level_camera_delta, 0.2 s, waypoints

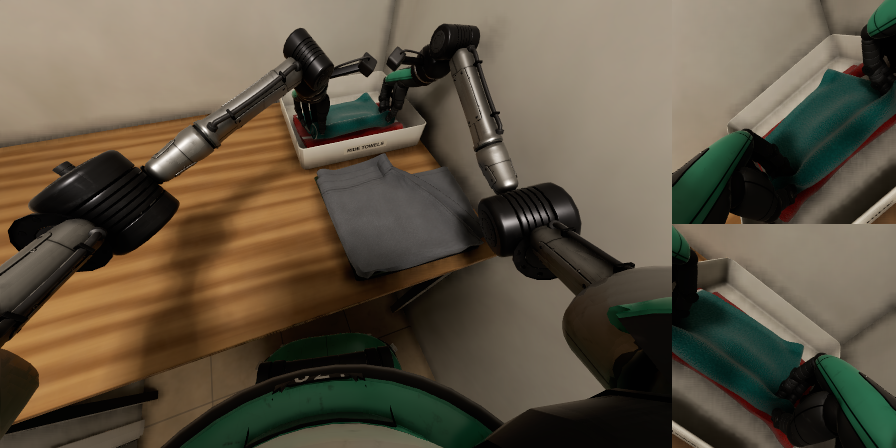R 147 364 563, -7 100 -4, -37 1 93, 7, tips 16 39 123, 21 61 125, 4 61 125, -13 56 122, -28 58 109. L -30 364 507, 7 100 1, 18 -1 -98, 6, tips 16 -39 123, 21 -59 125, 4 -60 125, -13 -55 122, -28 -57 109. Base. Head -7 49. Camera 432, 2 86 52, 100 -2 0

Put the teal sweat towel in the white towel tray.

R502500496501500500493t501512496i500491497m500495498r500500500l500501500 L502498496500500500494t501487494i499509497m500503499r500500500 B500500500
